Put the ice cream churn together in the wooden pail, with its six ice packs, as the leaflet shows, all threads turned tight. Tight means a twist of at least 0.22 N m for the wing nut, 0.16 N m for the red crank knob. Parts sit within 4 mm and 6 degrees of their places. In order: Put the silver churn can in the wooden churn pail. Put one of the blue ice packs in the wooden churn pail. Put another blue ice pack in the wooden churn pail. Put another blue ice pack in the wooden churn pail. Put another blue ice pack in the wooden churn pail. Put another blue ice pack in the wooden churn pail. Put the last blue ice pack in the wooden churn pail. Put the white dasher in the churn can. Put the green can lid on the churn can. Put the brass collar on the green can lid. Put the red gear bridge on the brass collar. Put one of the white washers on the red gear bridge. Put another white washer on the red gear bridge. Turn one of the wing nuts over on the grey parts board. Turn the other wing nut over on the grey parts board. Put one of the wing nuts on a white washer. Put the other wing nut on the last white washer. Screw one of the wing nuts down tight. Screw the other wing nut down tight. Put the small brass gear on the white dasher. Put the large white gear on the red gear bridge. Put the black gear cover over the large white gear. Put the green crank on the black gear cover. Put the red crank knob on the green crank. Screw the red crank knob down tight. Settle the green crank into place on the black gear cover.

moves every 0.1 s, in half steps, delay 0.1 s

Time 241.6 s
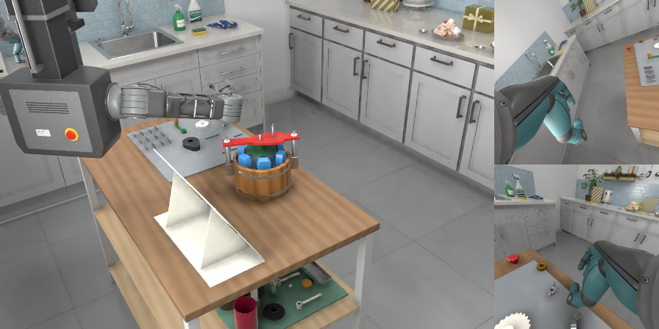C531 R462736784470589535565493575018t517524607i517570608m506544575r490540566e468679659 L256656753500600500462500407020t516478606i517429608m506457574r490460566e195655673

R521508544491534505500
R520526540491534505500
R516538533493534504500
R510544520494526502500
R503540510496516501500
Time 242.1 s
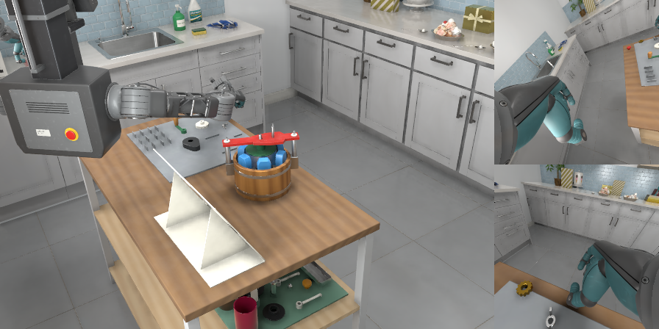C531 R467743794477590536585500553018t517524607i517570608m506544575r490540566e459684673 L256656753500600500462500407020t516478606i517429608m506457574r490460566e194655673

R501526502498508501500
R500510500
hold
hold
R495488491498494499500
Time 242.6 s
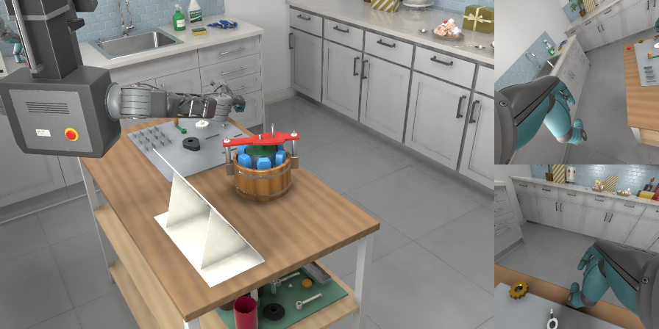C531 R467746794478591536587501550018t517524607i517570608m506544575r490540566e458685674 L256656753500600500462500407020t516478606i517429608m506457574r490460566e194655673

R490476480493486498500
R487466468491478498500
R481466462487470498500
R479472458484468496500
R479480458484468496500
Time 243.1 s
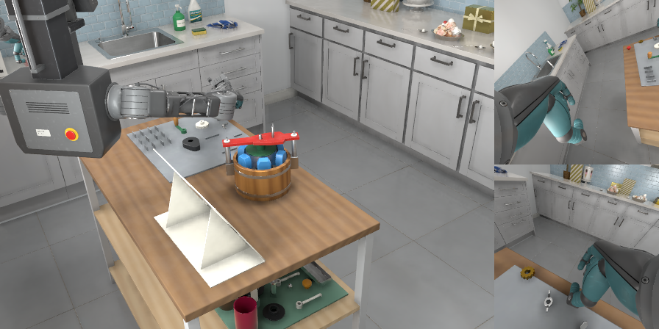C531 R463739785474594522574505567018t517524607i517570608m506544575r490540566e464680667 L256656753500600500462500407020t516478606i517429608m506457574r490460566e194655673

R480486460487466498500
R480492460485466498500
R479502458485466498500
R478512459484468496500
R478528461484468496500
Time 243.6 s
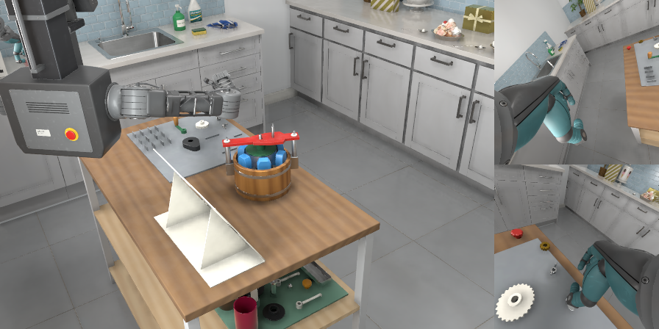C531 R457738772474597501550513586018t517524607i517570608m506544575r490540566e468677661 L256656753500600500462500407020t516478606i517429608m506457574r490460566e194655673

R482542468487470498500
R490544480489478499500
R496538493494486500500
R498520501
R500506500
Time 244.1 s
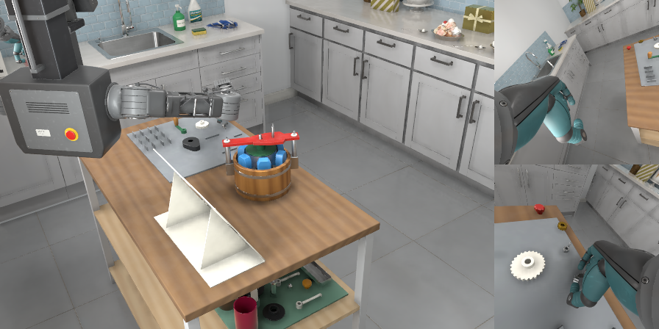C531 R454747767476596488534519592018t517524607i517570608m506544575r490540566e467679662 L256656753500600500462500407020t516478606i517429608m506457574r490460566e194655673

hold
hold
R502516501499496498500
R504530501499494498500
R504532499
R502524499
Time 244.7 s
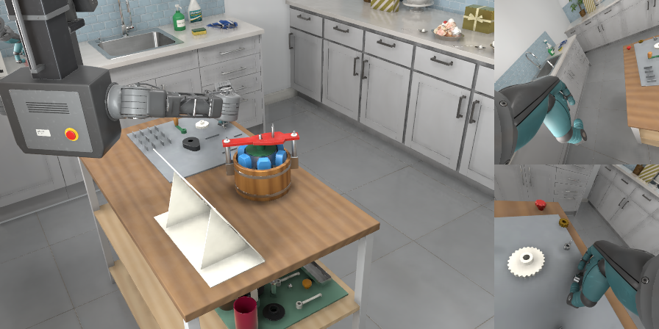C531 R455752767477597488532519593018t517524607i517570608m506544575r490540566e466681662 L256656753500600500462500407020t516478606i517429608m506457574r490460566e194655673

R502514499
hold
hold
Rt501505500i500496501
hold
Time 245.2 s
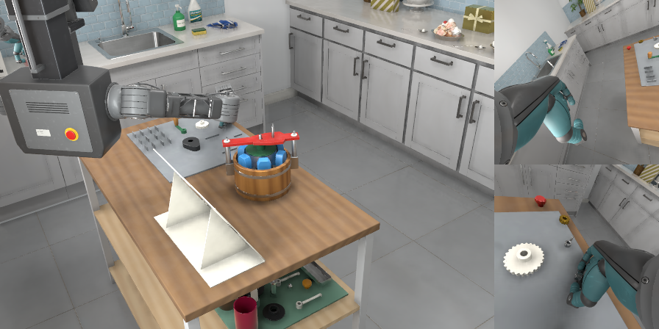C531 R455753768478597488532519593017t517524607i517568607m506543575r490540566e466681663 L256656753500600500462500407020t516478606i517429608m506457574r490460566e194655673

Ri500496501
Rt500503500i500495500
Ri501495500
Rt500502500i501495500
Rt500498499i500499499
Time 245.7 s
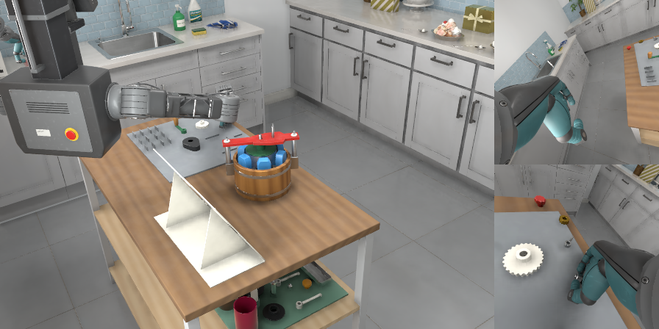C531 R455753768478597488532519593009t517530607i518563608m506543575r490540566e466681663 L256656753500600500462500407020t516478606i517429608m506457574r490460566e195655673

R497506497t500501498i500498498m500500498r500500498
Rt500503498i500497498m500500497r500500497
Rt500503499m500500497
Rt501503499i501496499m500500497r500500497
Rt501503499i501496499m500500497r500500497
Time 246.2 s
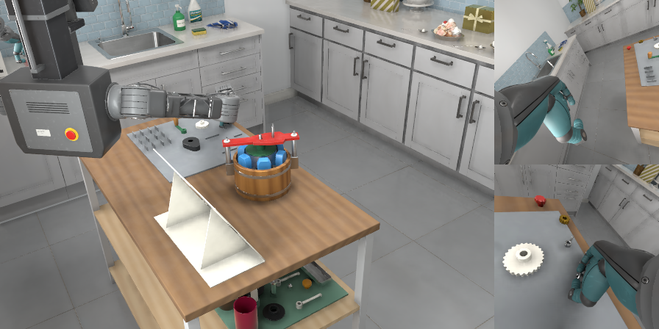C531 R455754768478597488532519593006t517531605i518561607m506543572r490540563e466681663 L256656753500600500462500407020t516478606i517429608m506457574r490460566e195655673

Rm500500497
R499502496i500496499m500500497r500500497
R498490499497500497500t499503499m500500497
R498476501496502493500i500495499m500500497r500501497
R497468505493506483500i501495499m500500497r500501497
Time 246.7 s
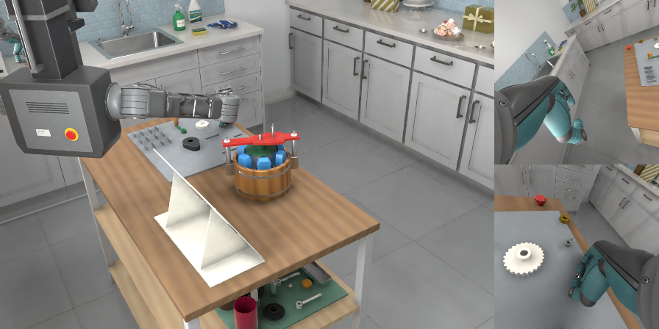C531 R455752767479597487533519593004t518533605i518560607m506544567r490540559e466680663 L256656753500600500462500407020t516478606i517429608m506457574r490460566e195655673

R497470503486510475500m500500497
R495474504485510469500
R497476503484510467500m500501498r500501499
R496478501482512468500
R496480501483512470500
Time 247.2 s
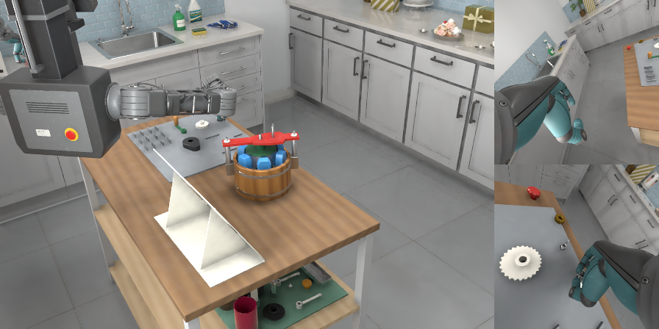C531 R455745768502597476546521586004t517533606i518560608m506544563r490542556e462677672 L256656753500600500462500407020t516478606i517429608m506457574r490460566e195655673

R496482501485510469500
R498484501484510467500
R498486499482510468500
R499490496483510470500
R499502496483512470500
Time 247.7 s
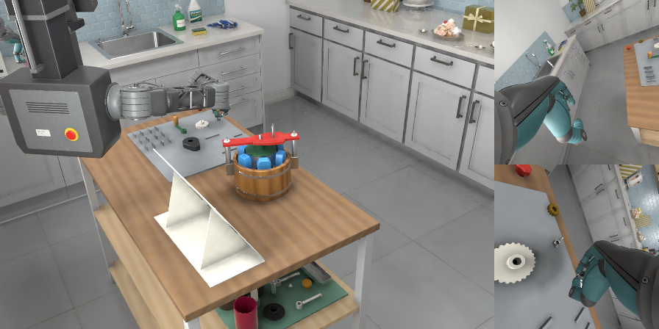C531 R456740767527588460560518578004t517533606i518560608m506545563r490542556e455675683 L256656753500600500462500407020t516478606i517429608m506457574r490460566e195655673

R499516496484512467500
R498522499484510467500
R498526499483510470500e443508546
R498528501483510470500e433502549
R499526502485510469500e425506549
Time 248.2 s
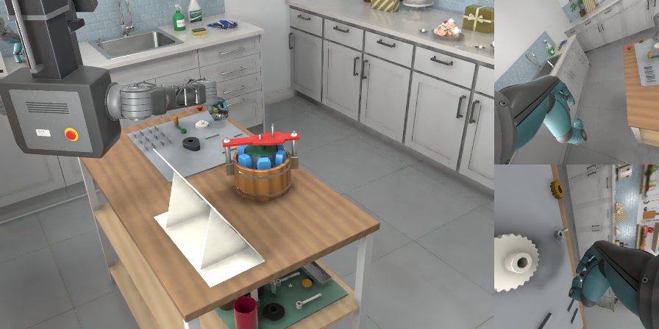C531 R456745765545569444572509569004t517533606i518560608m506545563r490542556e440677695 L256656753500600500462500407020t516478606i517429608m506457574r490460566e194655673

R499528502485508471500e422520539
R498528501487508477500
R498532499492504486500
R498534501498500494500
R500522500
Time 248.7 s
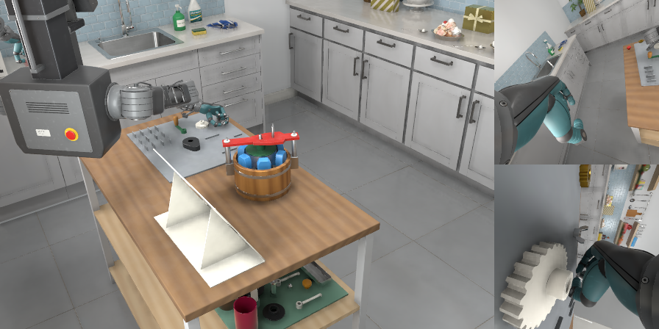C531 R456752765553552434577501563004t517533606i518560608m506545563r490542556e422684702 L256656753500600500462500407020t516478606i517429608m506457574r490460566e195655673

R500510500
hold
hold
Rt500501500i500498499
Rt501500500i500499500
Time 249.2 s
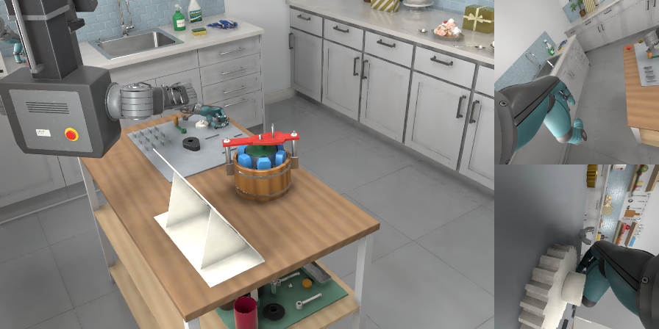C531 R457752765554553434577500563004t517533606i518559607m506545563r490542556e422684702 L256657753500600500462500407020t516478606i517429608m506457574r490460566e194655673

Rt500498500i500502500
Rt500495500i500504500
Rt499489500i498513500m500499503r500499502
Rt500488501i498516501m500499506r500499505
Rt500489502i498517502r500499506
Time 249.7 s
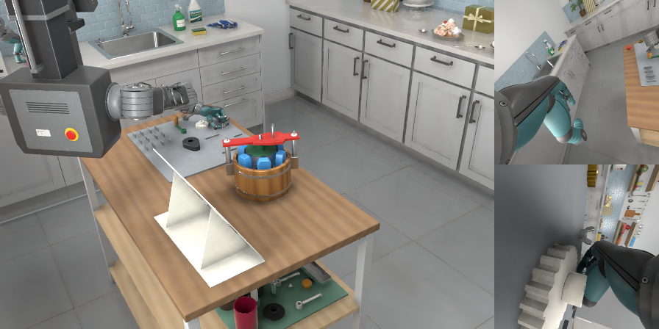C531 R457753766554553434577500564016t516524605i518566606m506544565r490541558e422684702 L256656753500600500462500407020t516478606i517429608m506457574r490460566e194655673

Rt501492501i498513502m500500506r500499506
Ri499509502m500500506r500499505
Rt502499500i500501500m500500505r500499504
Rt502503499i501494499m500500502r500500501
Rt502505499i501491498m500500497r500500497
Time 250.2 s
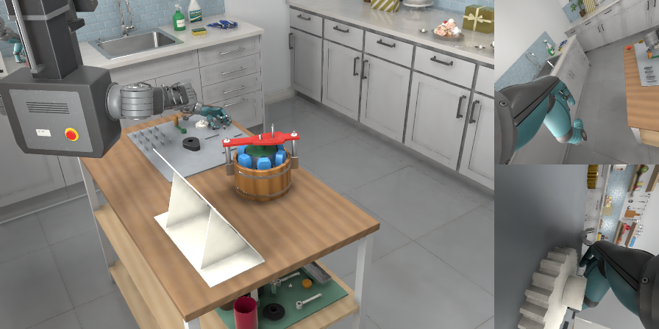C531 R457753766554553434577500564026t515519606i516577607m506543573r490540565e422684702 L256656753500600500462500407020t516478606i517429608m506457574r490460566e194655673

Ri501492499r500500497
R494506502m500500497r500500497
R486502510m500500497r500500497
R480500516t501502500m500500497
R479496521t501503500i500497499m500500497r500501497
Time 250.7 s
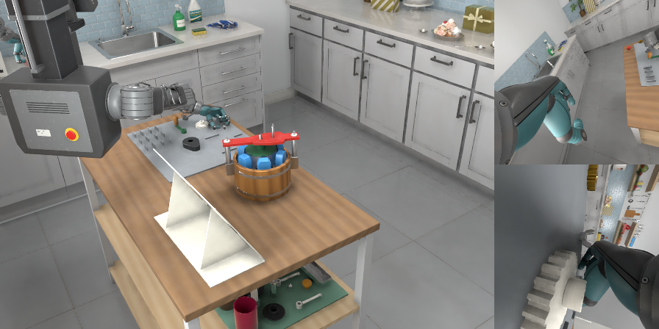C531 R455753768554553434577501564018t516524605i517570606m506543568r490540560e417685703 L256656753500600500462500407020t516478606i517429608m506457574r490460566e195655673

R487496514i500497500m500500497r500501497
R495496506t500497501i499502501m500500506r500499506
Rm500500506r500499506
Rm500500506
Rm500501503r500501503
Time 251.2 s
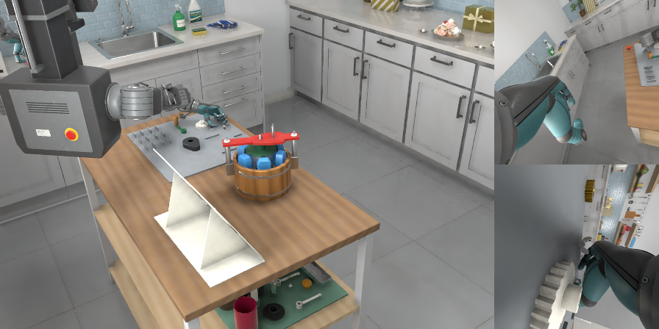C531 R453752770554553434577501564020t516522606i517571607m506543573r490540564e413686704 L256656753500600500462500407020t516478606i517429608m506457574r490460566e195655673

Ri500501500m500500502
hold
R502498501
hold
hold
R500478500
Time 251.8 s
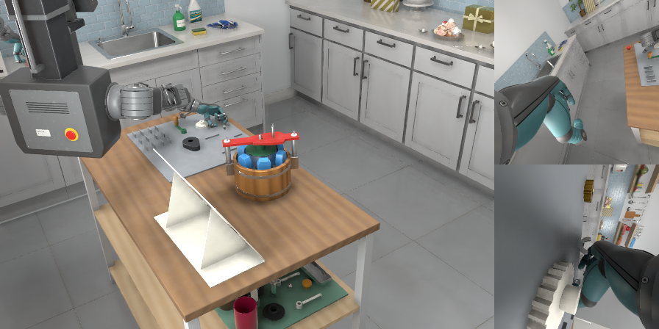C531 R453752770554553434577501564020t516522606i517572607m506543574r490541566e413686704 L256656753500600500462500407020t516478606i517429608m506457574r490460566e194655673

R500452500
R502428501504496505500
R501412498505492511500
R502400493506488515500e594412473
R500394487509486518500e589408464
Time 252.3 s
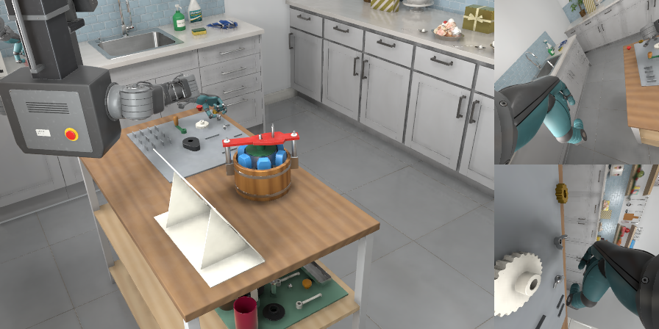C531 R453735770554557439574503567021t516522606i517572607m506543574r490541566e434669701 L256656753500600500462500407020t516478606i517429608m506457574r490460566e194655673

R499390482511484522500e588420451
R500390477512482526500
R502392470512480526500
R503392468512480528500
R501400462512480528500
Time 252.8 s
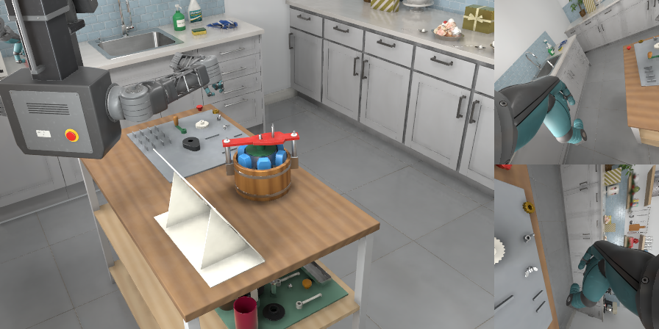C531 R453706764549575456559509580021t516522606i517572607m506543574r490541566e456651683 L256656753500600500462500407020t516478606i517429608m506457574r490460566e195655674

R502408458512478528500
R502414451512478528500
R501416448512480528500
R502420443512480528500
R504424436512478528500
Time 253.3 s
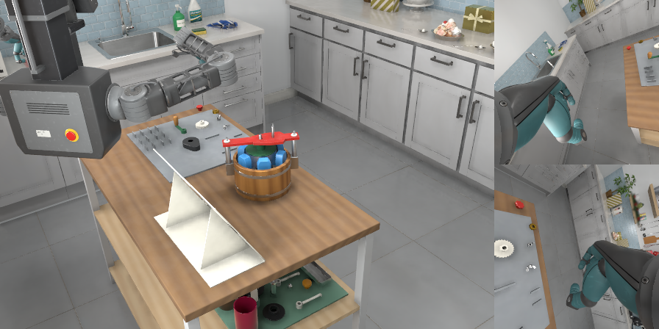C531 R453682752535590475539511592021t516522606i517572607m506543574r490541566e470646660 L256656753500600500462500407020t516478606i517429608m506457574r490460566e195655674

R503428426512478528500
R503432418512480528500
R503438410512480526500
R502446406509480524500
R502456401509482522500
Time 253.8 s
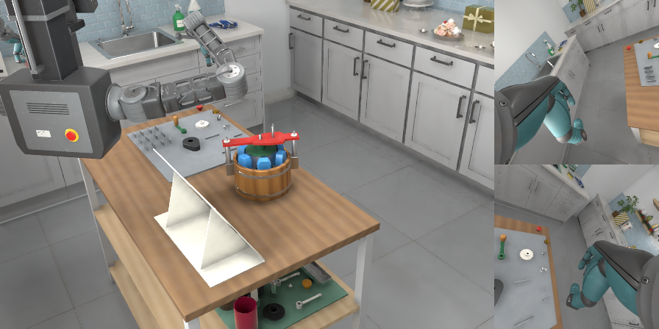C531 R452664731515599492517505598021t516522606i517572607m506543574r490541566e476649632 L256656753500600500462500407020t516478606i517429608m506457574r490460566e195655674

R502468399508484521500
R500480415507488517500
R500490437504492513500
R502496464500496508500
R500500487499498504500
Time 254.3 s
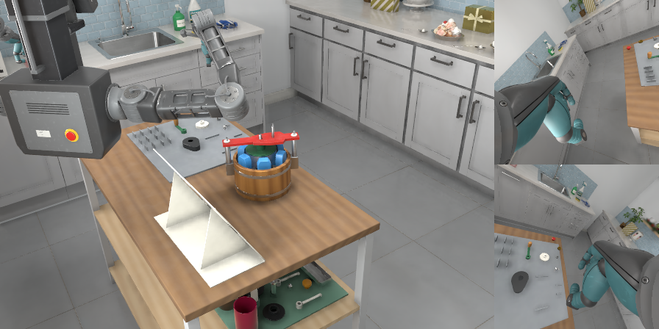C531 R452657709501600500505500600021t516522606i517572607m506543574r490541566e475656612 L256656753500600500462500407020t516478606i517429608m506457574r490460566e195655674

hold
hold
hold
B500499497
B499498491
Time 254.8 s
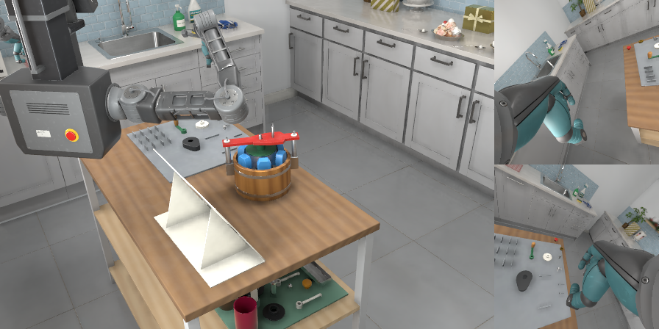C531 R452657708499600500505500600021t516522606i517572607m506543574r490541566e475656611 L257656753500600500462500408020t516478606i517429608m506457574r490460566e195655674

B497498484
B495496476
B494494468
B493492460
B492491453
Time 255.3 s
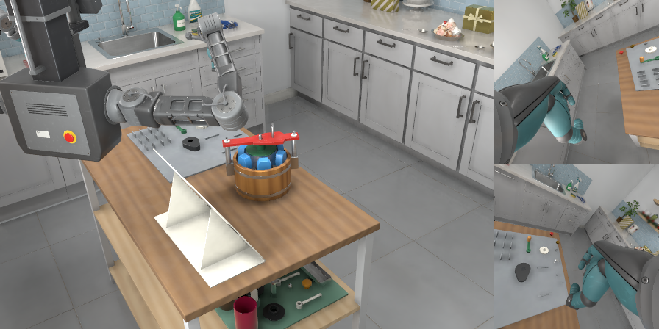C531 R461657693499600500515500599021t516522606i517572607m506543574r490541566e474656594 L271656757500600500453500412020t516478606i517429608m506457574r490460566e202655685

B491490447
B490488441
B489485436
B489483431
B490482427
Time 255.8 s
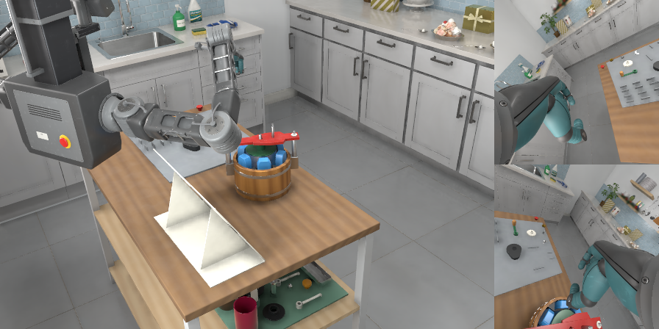C531 R477657654499600500537500593021t516522606i517572607m506543574r490541566e466656555 L307656760500600500434500425020t516478606i517429608m506457574r490460566e222655706

B490481424
B490479421
B492477419
B493476418
B494476418
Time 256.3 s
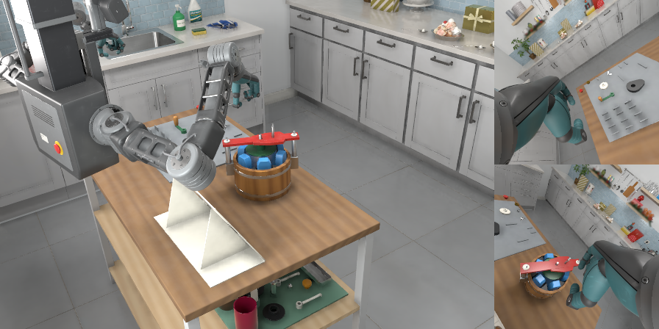C531 R487657600499600500563500577021t516522606i517572607m506543574r490541566e447656509 L356656753500600500414500449020t516478606i517429608m506457574r490460566e260655726

B496476418
B497476419
B499476421
B501478425
B501480428
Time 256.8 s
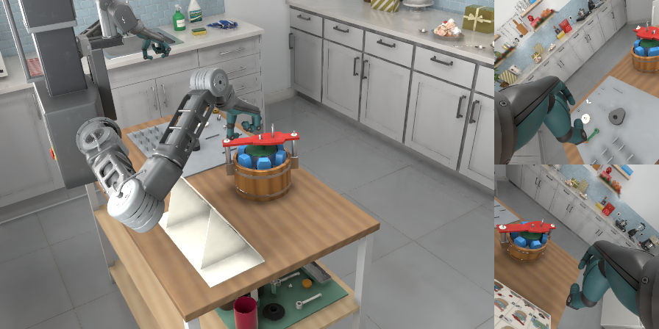C531 R483657547499600501584500555021t516522606i517572607m506543574r490541566e418656472 L405656732500600500403500477020t516478606i517429608m506457574r490460566e305655736

B502481432
B504483437
B504485443
B503487449
B504489455
